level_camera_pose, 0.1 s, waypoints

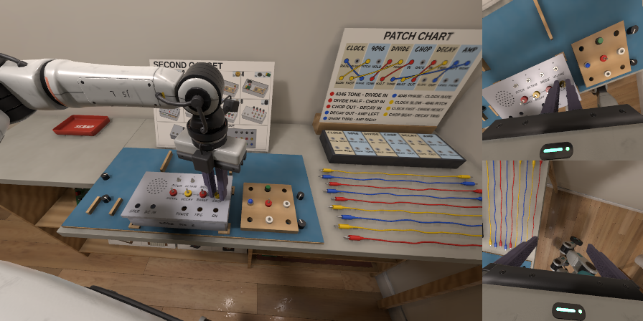R 437 204 22, 0 100 0, 3 0 -100, 128. L -57 375 268, 0 100 0, 95 0 -32, 16. Base. Camera 457, 0 70 71, 100 0 0
R609551256500600500503500400128 L486594317500600500595500468016 B500500500

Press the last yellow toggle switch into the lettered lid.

L486593317500600500595500468000
